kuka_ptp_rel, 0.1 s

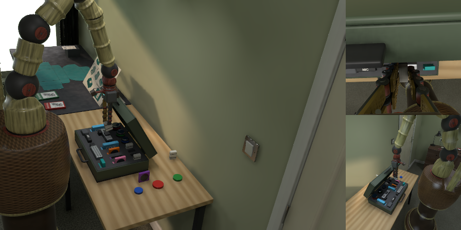R joints -9 18 23 120 1 19 14, 447 71 269, 0 1 -100, -11 -99 -1, 17. Torso joints 439. Base. Camera -272 -1370 1209, 54 69 -48, 82 -57 10

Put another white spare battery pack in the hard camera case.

PTP_REL {A1 0.31, A2 0.43, A3 -0.72, A4 -1.36, A5 -0.08, A6 1.63, A7 -0.23}
GRIP(9.5)
